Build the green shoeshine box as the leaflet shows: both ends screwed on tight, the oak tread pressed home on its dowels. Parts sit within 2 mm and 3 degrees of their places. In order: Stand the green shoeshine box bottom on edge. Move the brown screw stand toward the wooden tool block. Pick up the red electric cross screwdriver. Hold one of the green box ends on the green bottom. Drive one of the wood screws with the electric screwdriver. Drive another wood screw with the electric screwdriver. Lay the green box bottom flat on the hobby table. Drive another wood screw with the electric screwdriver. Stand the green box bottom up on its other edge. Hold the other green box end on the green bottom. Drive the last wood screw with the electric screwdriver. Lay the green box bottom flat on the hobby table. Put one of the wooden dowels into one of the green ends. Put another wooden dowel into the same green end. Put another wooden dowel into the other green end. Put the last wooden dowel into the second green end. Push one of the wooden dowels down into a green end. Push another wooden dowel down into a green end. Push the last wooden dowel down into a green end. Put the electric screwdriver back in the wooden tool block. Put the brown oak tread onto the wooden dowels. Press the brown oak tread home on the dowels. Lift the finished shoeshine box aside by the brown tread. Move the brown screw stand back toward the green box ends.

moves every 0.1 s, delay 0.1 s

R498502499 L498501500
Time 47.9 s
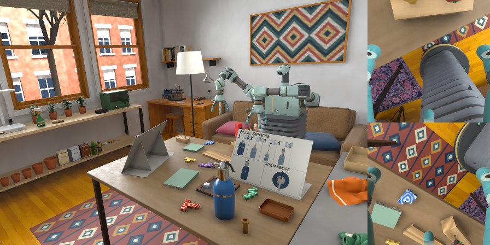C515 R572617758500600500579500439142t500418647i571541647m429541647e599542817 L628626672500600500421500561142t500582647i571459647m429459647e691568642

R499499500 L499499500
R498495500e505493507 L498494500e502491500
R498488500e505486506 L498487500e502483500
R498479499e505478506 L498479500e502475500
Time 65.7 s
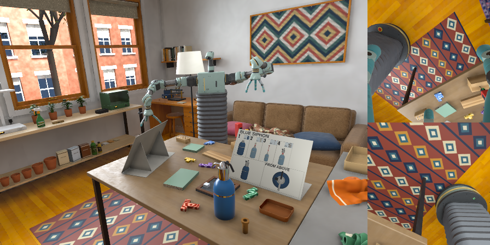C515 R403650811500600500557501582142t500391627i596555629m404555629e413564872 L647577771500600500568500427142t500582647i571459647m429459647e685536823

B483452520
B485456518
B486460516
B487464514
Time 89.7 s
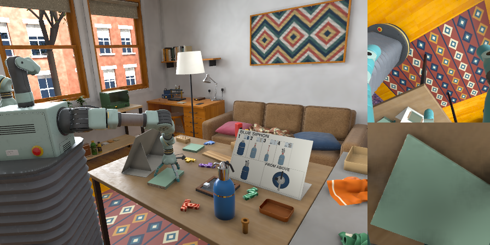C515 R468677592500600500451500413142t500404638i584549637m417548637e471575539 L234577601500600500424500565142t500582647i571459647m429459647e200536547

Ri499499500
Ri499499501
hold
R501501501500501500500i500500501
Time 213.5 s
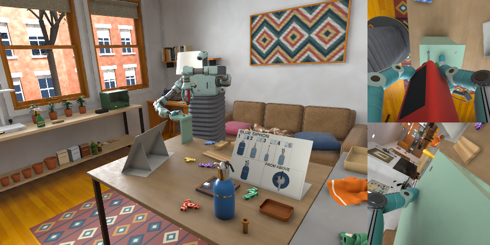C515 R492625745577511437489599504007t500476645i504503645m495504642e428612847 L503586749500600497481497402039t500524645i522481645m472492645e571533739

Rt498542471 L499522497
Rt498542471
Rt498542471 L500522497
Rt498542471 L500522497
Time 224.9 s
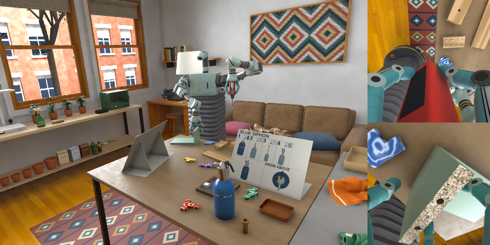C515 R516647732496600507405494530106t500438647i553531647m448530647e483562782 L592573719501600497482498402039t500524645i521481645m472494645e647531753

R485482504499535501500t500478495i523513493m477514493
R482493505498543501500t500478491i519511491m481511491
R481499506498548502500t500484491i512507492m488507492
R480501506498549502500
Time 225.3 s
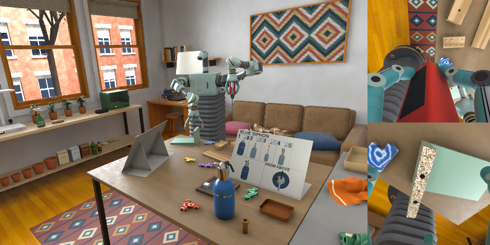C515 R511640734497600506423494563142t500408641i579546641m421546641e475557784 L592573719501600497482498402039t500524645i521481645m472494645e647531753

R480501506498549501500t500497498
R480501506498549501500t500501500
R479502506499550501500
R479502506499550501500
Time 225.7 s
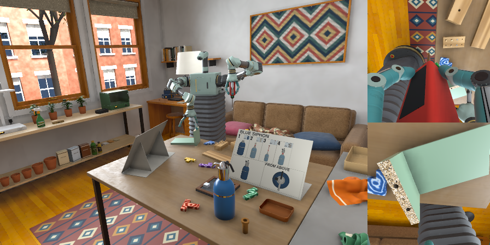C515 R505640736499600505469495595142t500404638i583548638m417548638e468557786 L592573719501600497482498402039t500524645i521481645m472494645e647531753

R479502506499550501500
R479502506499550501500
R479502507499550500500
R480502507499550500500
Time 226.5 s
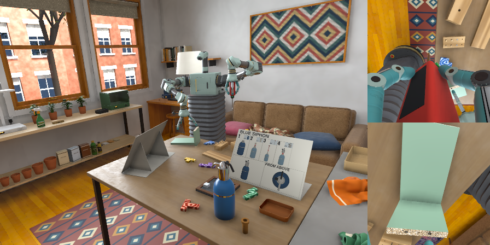C515 R492640741502600502573497568142t500404638i583548638m417548638e454557793 L592573719501600497482498402039t500524645i521481645m472494645e647531754

R479502506500550499500
R479502507501549499500
R479502506501549499500
R479502506501548499500
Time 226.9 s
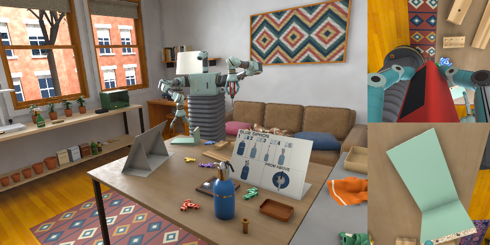C515 R486640743504600501598496518142t500404638i583548638m417548638e447558797 L592573719501600497482498402039t500524645i521481645m472494645e647531753

R482502505501542499500
R486502504501533499500
R491502502501521499500
R495505501
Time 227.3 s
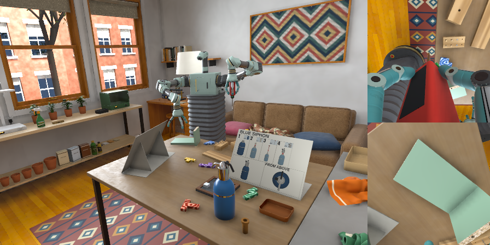C515 R481640745505600500596495473142t500404638i583548638m417548638e443559800 L592573719501600497482498402039t500524645i521481645m472494645e647531754

R497523500
R498545499
R499562500
R499565500
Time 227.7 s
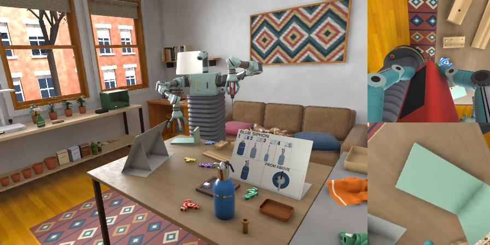C515 R480648746505600500594495467142t500404638i583548638m417548638e444567800 L592573719501600497482497402039t500524645i521481645m472494645e647531754

R499548500
hold
hold
R498503499
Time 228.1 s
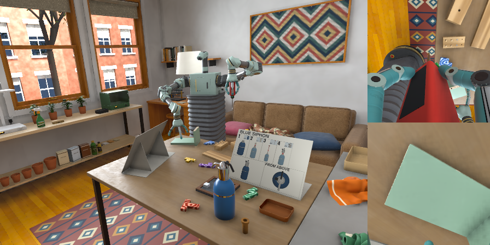C515 R480663746505600500594495467142t500404638i583548638m417548638e446575799 L592573719501600497482498402039t500524645i521481645m472494645e647531754

hold
hold
hold
hold
R497502498
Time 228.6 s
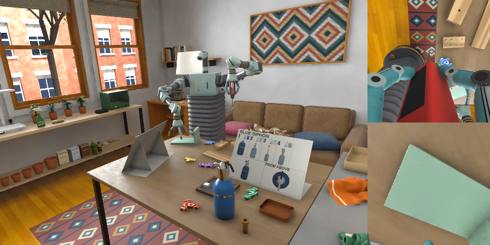C515 R480663746505600500594495467142t500404638i583548638m417548638e446575799 L592573719501600497482498402039t500524645i521481645m472494645e647531754

hold
hold
R498502499
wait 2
R498511494499499500500
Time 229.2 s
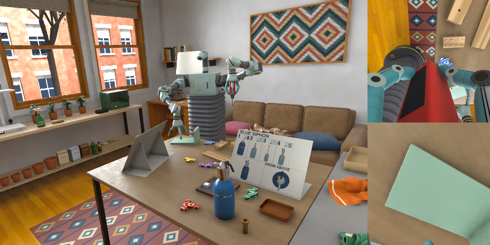C515 R480663746505600500594495467142t500404638i583548638m417548638e445575800 L592573719501600497482498402039t500524645i521481645m472494645e647531754

R497520491499498500500
R497530491499498500500
R498532494
R499525497
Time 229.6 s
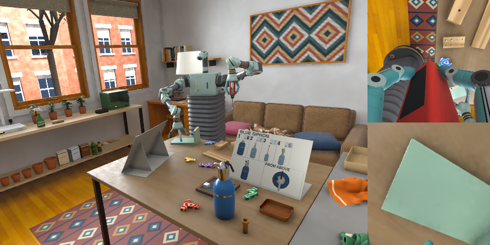C515 R479670744505600499595495469142t500404638i583548638m417548638e449581799 L592573719501600497482498402039t500524645i521481645m472494645e647531754

hold
hold
Rt500504503i496497504m505497504
R498502498t500512507i489493508m512493508
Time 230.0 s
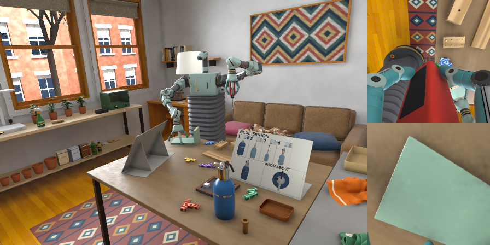C515 R479673744505600499595495469142t500405639i583548638m417548639e450583799 L592573719501600497482498402039t500524645i521481645m472494645e647531754

Rt500511507i488493508m511493508
Rt500510505i488493505m511494505
Rt500507503i489494503m510494503
Rt500506501i499500500m499501499
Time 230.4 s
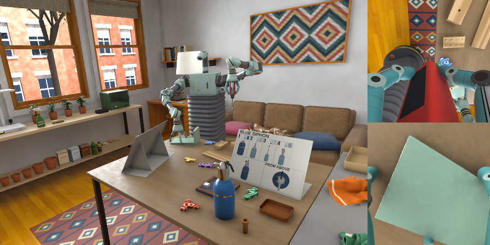C515 R479673744505600499595495469142t500419646i571540645m428541645e450583799 L592573719501600497482498402039t500524645i521481645m472494645e647531754

Rt500505501i503503500
Rt500506500
Rt500509500m498502499
Rt500507500i497499501m499501500
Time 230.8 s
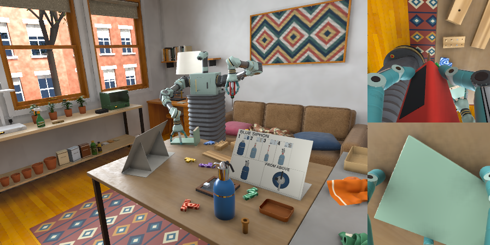C515 R479673744505600499595495469142t500427647i574543645m425543644e450583799 L592573719501600497482498402039t500524645i521481645m472494645e647531754

Rt500509503i480489507m516491507
Rt500526503i455474507m542476508
Rt500545497i433461495m566462498
Rt500549494i427461490m572462493
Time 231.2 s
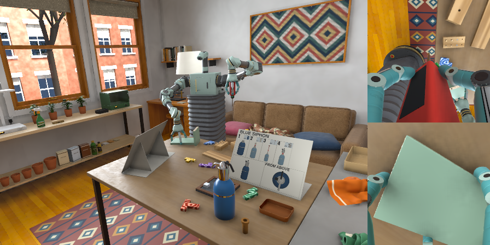C515 R479673744505600499595495469132t500434649i569535648m429536646e450583799 L592573719501600497482498402039t500524645i521481645m472494645e647531754

Rt500548493i427465488m572466492
Rt500542493i425471487m573472490
Rt500538494i424472487m575473490
Ri423472486m575473489
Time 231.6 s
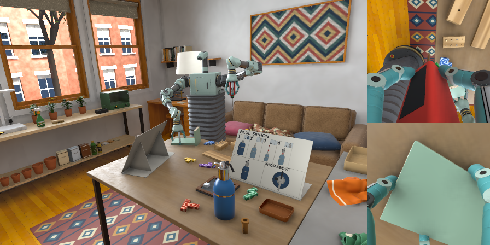C515 R479673744504600499595496469123t500443650i568530649m429531647e450583798 L592573719501600497482498402039t500524645i521481645m472494645e647531753

hold
Rt500536494i422473486m577473489
hold
R500500498t500535494i422474486m577474489
R500493498t500534495i423475487m576475490
R500484498499498498500i423475487m575477490
R500473498497495497500
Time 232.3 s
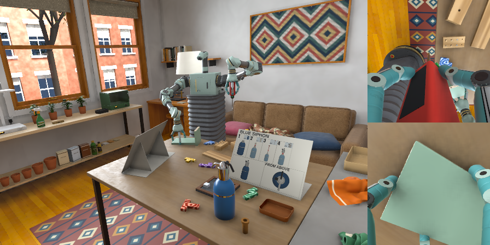C515 R479671744504600499595496469123t500444650i568531649m429532647e449581798 L592573719501600497482498402039t500524645i521481645m472494645e647531754

R501470499494487494500t500532495i423476487m576477490
R502470500488476489500
R503476501483467486500t500531496i422477487m576478490
R503479501479462486500
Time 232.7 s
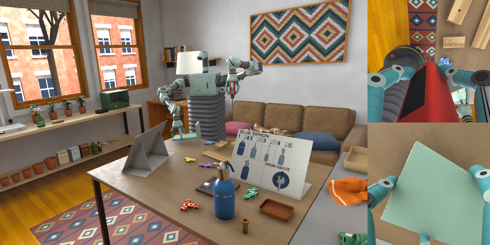C515 R481662744513599491599486492123t500444650i568531648m429532647e441576803 L592573719501600497482498402039t500524645i521481645m472494645e647531754

R504482500477460487500t500529496i422477487m577478490
R504483500475461489500
R504483500473462490500t500528497i421478487m577479490
R505483501471463491500
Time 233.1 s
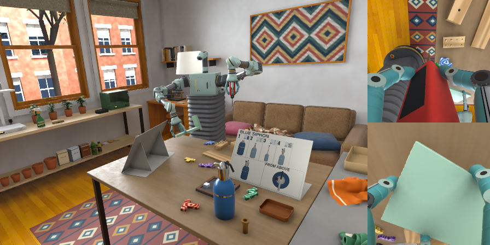C515 R483656743533591475589479541123t500444650i568531648m430533647e431578813 L592573719501600497482498402039t500524645i521481645m472494645e647531754

R505481500469464493500t500527497i420479487m577479490
R504479500468465495500t500526497i420480486
R504476500466467497500t500525497
R504473501465469498500t500524498i419481487m577479490
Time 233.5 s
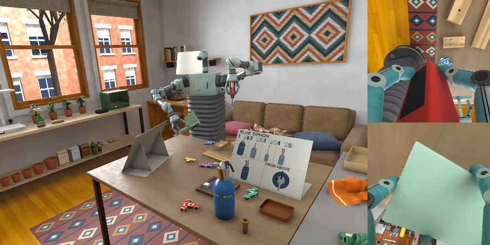C515 R486648743551577461563497577123t500445650i569531648m430534647e425583824 L592573719501600497482498402039t500524645i521481645m472494645e647531754

R504471501463471499500
R505468500462473500500t500523498i418481486
R504467500461475502500m577479489
R505466500459477503500
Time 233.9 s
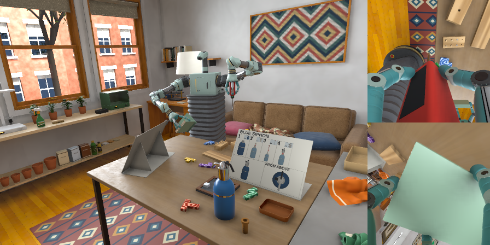C515 R488637743566557451536534587123t500446650i569532648m431536647e422590833 L592573719501600497482498402039t500524645i521481645m472494645e647531754

R504468500458480504500
R505471500457482505500
R505479499457485506500i418481487
R505489499456488507500
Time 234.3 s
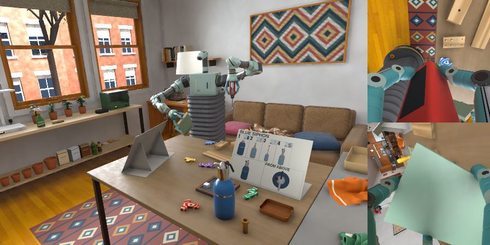C515 R491626744575534443516574565123t500447650i570532648m431537647e424601841 L592573719501600497482498402039t500524645i521481645m472494645e647531754

R506501499455490507500m577476490
R506511499454493507500
R505517499458496507500
R504518499464499506500
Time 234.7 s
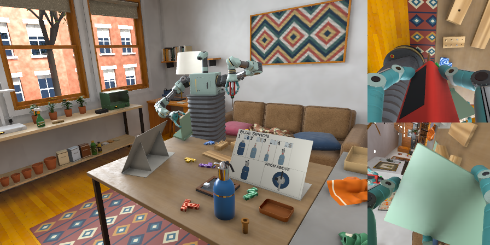C515 R494627744580509440506598521123t500448650i569534648m430537647e435619846 L592573719501600497482498402039t500524645i521481645m472494645e647531754

R502513499475500505500
R501508499486500502500m578476490
R499504499494500501500i418478486
R499502499499500500500
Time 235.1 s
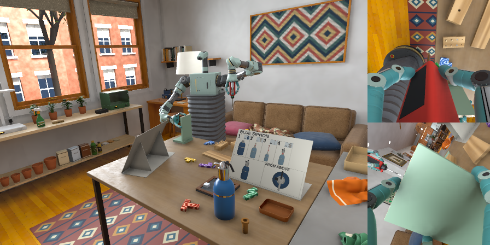C515 R495630743580498439502600499123t500448650i569534648m430537647e442627847 L592573719501600497482498402039t500524645i521481645m472494645e647531754

hold
R499501499
hold
hold
hold
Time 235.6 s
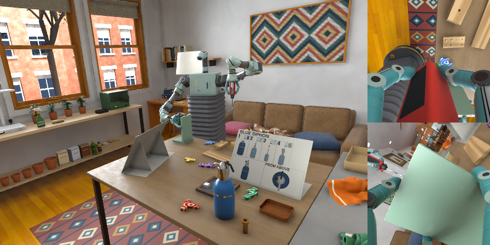C515 R495630743580498439502600499123t500448650i569535648m430537647e442627847 L592573719501600497482498402039t500524645i521481645m472494645e647531753

R499502500500500501500
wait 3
R498501499
hold
hold
R498503499
R497505498
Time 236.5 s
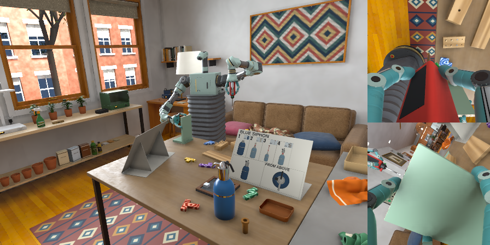C515 R495630744580498439501600499123t500448650i569535648m430537647e442626847 L592573719501600497482498402039t500524645i521481645m472494645e647531754

R497507498501500500500
R497508498
R498506498501500501500
R498505499
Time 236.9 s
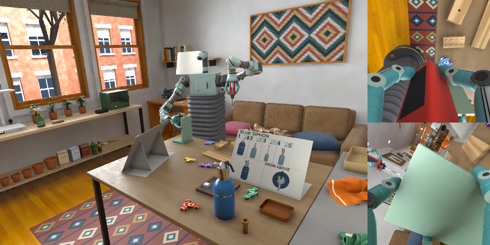C515 R495631743580498439501600499123t500448650i568534648m430537647e442627846 L592573719501600497482498402039t500524645i521481645m472494645e647531754

hold
hold
R499501499500500500500
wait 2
R498501499
hold
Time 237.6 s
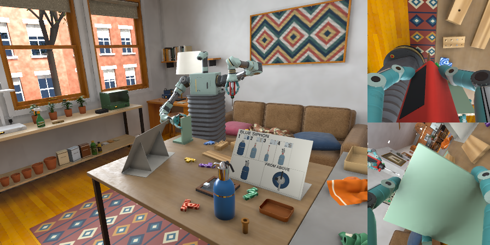C515 R495631743580499439501600500123t500448650i568535648m429537647e442627846 L592573719501600497482498402039t500524645i521481645m472494645e647531753

R498501499
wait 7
R498502500t500512499i442479499m554479502 Lt500463475i457530459m550520458
Rt500502500i491498503m508498503
Rt500499500i501501500m499501500
R498501499t500498501i502501500m499502500
Rt500497501i502501499m499501500
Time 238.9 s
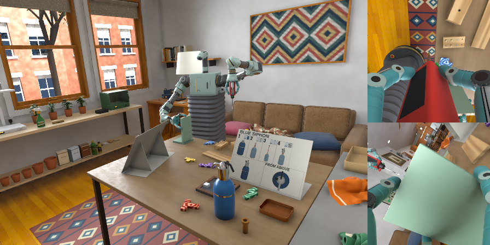C515 R495631743580499439501600500129t500446650i571537647m426538646e442627846 L592573719501600497482498402039t500524645i521481645m472494645e647531754

Rt500490501i504503497m497503498
Rt500472495i513510490m490509491
Rt500471492i512510490m490510490
Rt500478492i506507495m495506495
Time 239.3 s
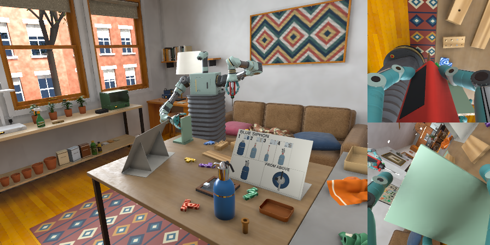C515 R495631743580499439501600500142t500421647i581544640m418545639e442626846 L592573719501600497482498402039t500524645i521481645m472494645e647531753

Rt500490495i499502500m501501500
Rt500495498i496499503m505498504
Rt500498499
hold
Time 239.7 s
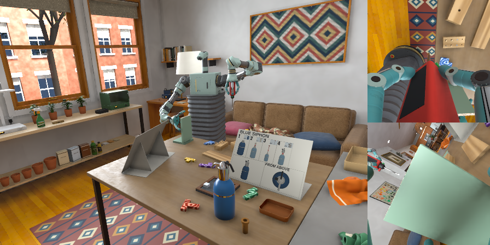C515 R495631743580499439501600500142t500410642i579546641m420546640e442626846 L592573719501600497482498402039t500524645i521481645m472494645e647531753

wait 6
L498500500501500500500
hold
hold
L498500499
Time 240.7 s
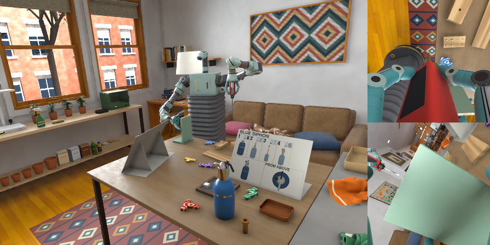C515 R495631743580499439501600500142t500410642i579545641m422545641e442626846 L592573719501600498482498402039t500524645i521481645m472494645e647531753

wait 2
L498500499
R497502501
R492502504
R485500509 L498500499501500500500
R478495515501500501500
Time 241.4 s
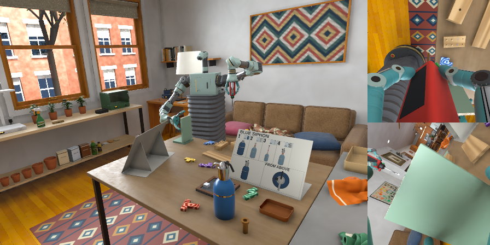C515 R493631744579499439501600500142t500410642i579545641m422545641e441626848 L592573719501600498482498402039t500524645i521481645m472494645e647531753

R476486517504500505500
R480473514511499514500e450451518
R485462510518499522500e438424506 L498500500
R489454507523499528500e439409494
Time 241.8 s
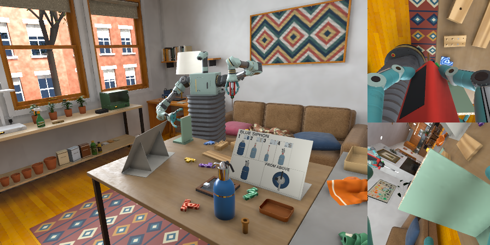C515 R487624749579515441488599509142t500410642i579545641m422545641e428614851 L592573719501600499482499402039t500524645i521481645m472494645e647531753

R491453507524500530500e454412485
R489453507526501532500e467415479
R484455510528501534500e478412471
R480461513530506529500t500494496i504503497m495503497e486419474
